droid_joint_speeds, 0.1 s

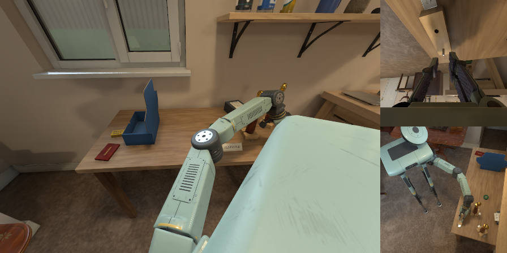R joints 61 90 70 50 81 78 -140, 166 -744 837, -49 -29 -82, 51 -86 0, 24. Torso joints 529. Base. Camera 213 -65 1272, 53 -60 -61, -75 -66 0

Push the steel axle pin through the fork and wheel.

[0.08, -0.09, 0.05, -0.08, 0.04, -0.11, 0.04, 0.80, 0.000, 0.000, 0.000, 0.00]
